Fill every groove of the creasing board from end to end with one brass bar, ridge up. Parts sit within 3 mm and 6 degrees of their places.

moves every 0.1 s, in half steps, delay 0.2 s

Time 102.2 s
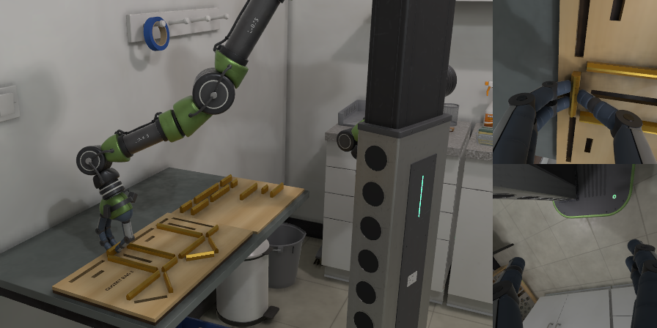C518 R605666647519596480434528570126t500425646i512574647m488574647e628562623 L412658560488599506589513456003t500510644i512489646m488489646e478557570

Lt500488495i500512495m500512495
L503496500t500499500i500500501m500500501
L503492500t500501500i500498500m500498500
L503484500t500502500i500497500m500497500
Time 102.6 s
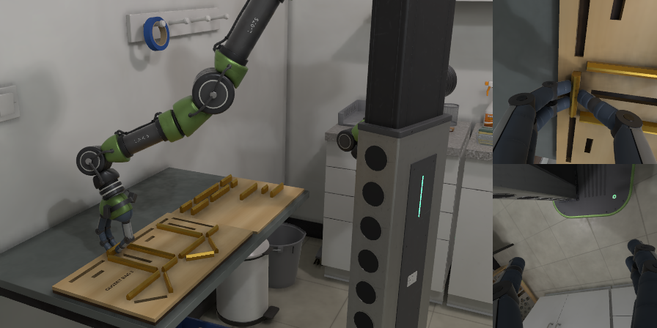C518 R605666647519596480434528570126t500425646i512574647m488574647e628562623 L412658560488599506589513456004t500511644i512489646m488489646e478557570

L503470503t500502499i500498499m500498499
L507460507
L520462528t500502500i500499500m500498500
L537472554t500503501i500499500
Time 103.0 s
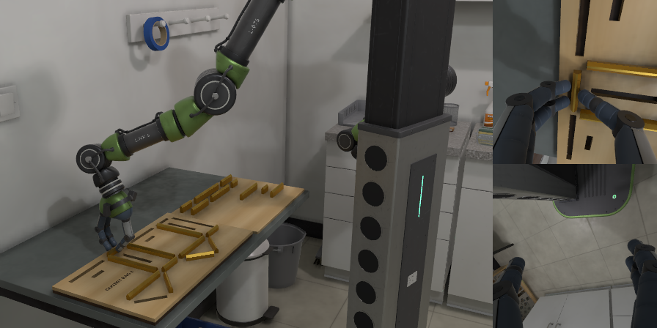C518 R605666647519596480434528570126t500425646i512574647m488574647e628562623 L412655560488599506589513456010t500513644i512486646m488486646e481559570

L558484589
L578492617t500502501
L590496636499500499500i500499501
L597498646
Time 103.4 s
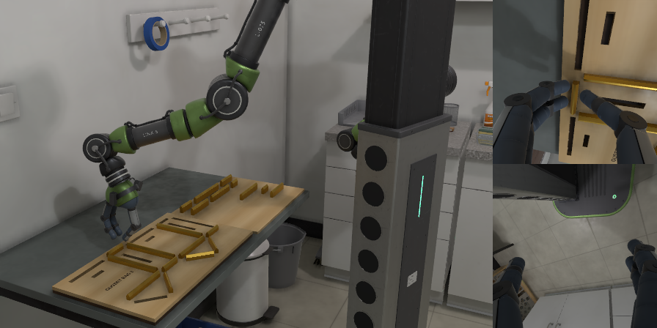C518 R605666647519596480434528570126t500425646i512574647m488574647e628562623 L418651569488599506589513456013t500516645i512485646m488485646e492563574

L597498649500500497500t500501500
L599498650
L599500650
L599500650
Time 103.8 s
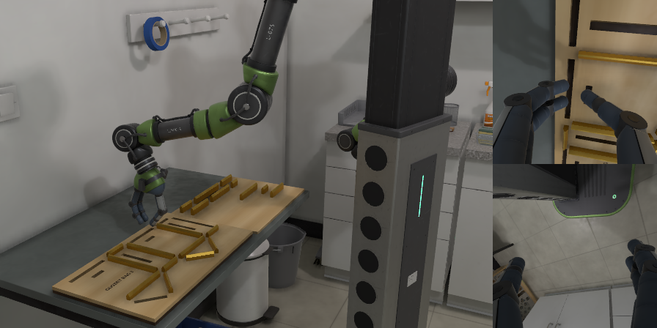C518 R605666648519596480434528570126t500425646i512574647m488574647e628562623 L433650593489599504589512456015t500517645i512484647m488485646e504567579

L597500649
L593500644503500497500
L586504629501498496500
L572508609
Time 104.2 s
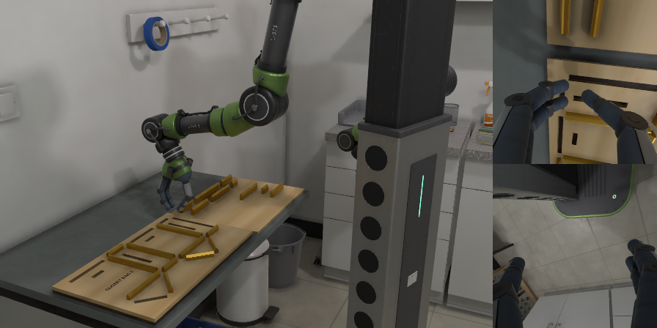C518 R605666648519596480434528570126t500425646i512574647m488574647e628562623 L448650617489599504589512456015t500517645i512484647m488485646e510568582

L551508576
L531508548501500499500
hold
hold
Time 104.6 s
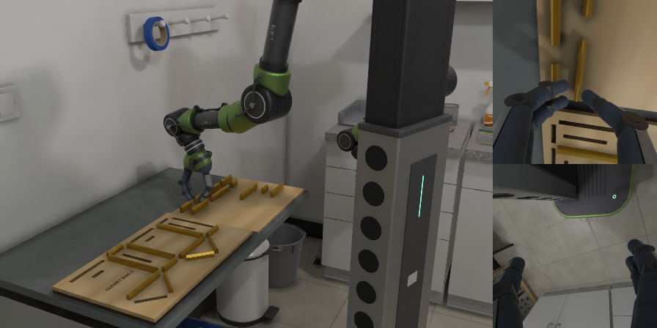C518 R605666648519596480434528570126t500425646i512574647m488574647e628562623 L459652634490599504589511456015t500517645i512484647m488485646e510567585

hold
hold
hold
hold
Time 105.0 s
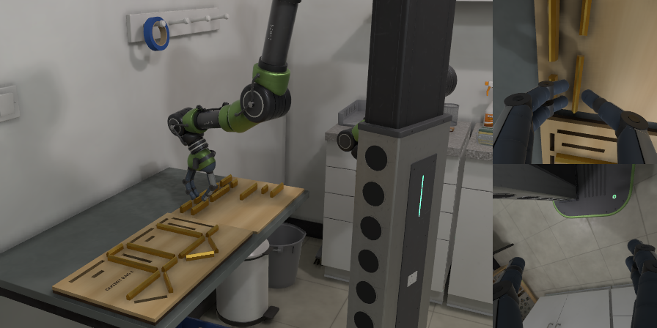C518 R605666648519596480434528570126t500425646i512574647m488574647e628562623 L460652636491599504589510456015t500517645i512484647m488485646e510567586

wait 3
L500510497
L500522497
L500530497
L501534499i500501499
L501528499t500496498i500505498m500503499
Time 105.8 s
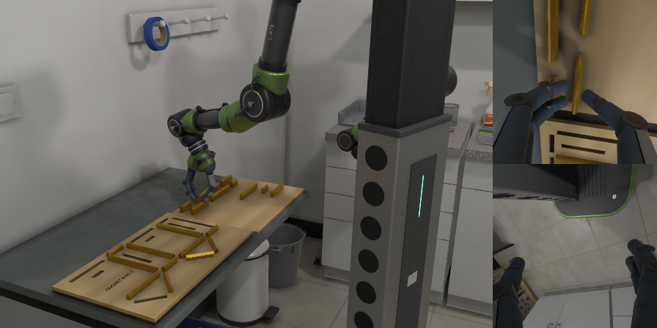C518 R605666648519596480434528570126t500425646i512574647m488574647e628562623 L460654635491599504589510456015t500517645i512484647m488485646e509567586

L501520499t500497501i500504500m500502501
L501512499t500497501i500504501m500504501
L501506499t500497501i500503501m500504501
Lt500495500i500505500m500505500
